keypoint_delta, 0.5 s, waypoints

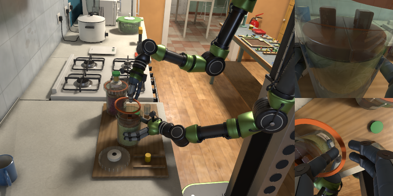R -33 600 967, -12 99 -4, 34 8 94, 16, tips 0 -17 145, 12 16 147, -12 16 147. L -42 691 861, -99 16 6, 6 0 100, 98, tips 0 57 145, 12 -58 147, -12 -58 146. Base. Camera 774, 3 53 85, 100 -6 0

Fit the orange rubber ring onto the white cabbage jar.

R499514500498500495501500503t500500500i500501500m500500500 L502500500498499486500500515t500466497i500528500m500530500 B500500500
